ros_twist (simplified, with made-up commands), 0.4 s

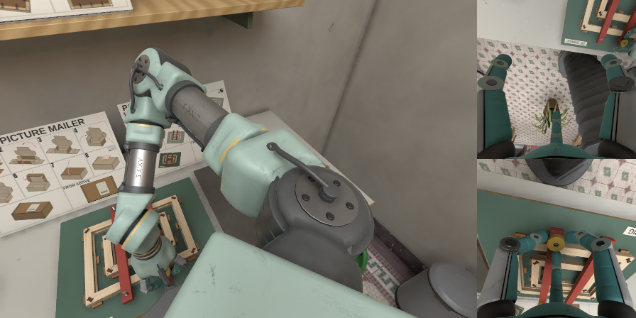R 320 -185 73, 0 0 -100, 84 54 0, 35, tips 0 -25 147, 22 13 147, -22 13 147. L 444 86 346, 0 0 -100, 0 -100 0, 142, tips 0 82 147, 71 -41 147, -71 -41 147. Base. Head -65 44. Camera 61 -75 685, 30 -65 -70, -91 -42 0

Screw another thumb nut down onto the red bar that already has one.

right_twist: {linear: {x: 0.000, y: 0.000, z: 0.000}, angular: {x: 0.00, y: 0.00, z: 0.01}}
right_gripper: {position: 0.032}
right_thumb: {thumb_x: 0.000, thumb_y: 0.008, thumb_z: 0.000}
right_index: {index_x: -0.005, index_y: -0.003, index_z: 0.000}
right_middle: {middle_x: 0.008, middle_y: -0.004, middle_z: 0.000}
left_twist: {linear: {x: 0.000, y: 0.000, z: 0.000}, angular: {x: 0.00, y: 0.00, z: 0.00}}
left_gripper: {position: 0.142}
left_thumb: {thumb_x: 0.000, thumb_y: 0.000, thumb_z: 0.000}
left_index: {index_x: 0.000, index_y: 0.000, index_z: 0.000}
left_middle: {middle_x: 0.000, middle_y: 0.000, middle_z: 0.000}
cmd_vel: {linear: {x: 0.000, y: 0.000}, angular: {z: 0.000}}
head: {pan: 0.00, tilt: 0.00}
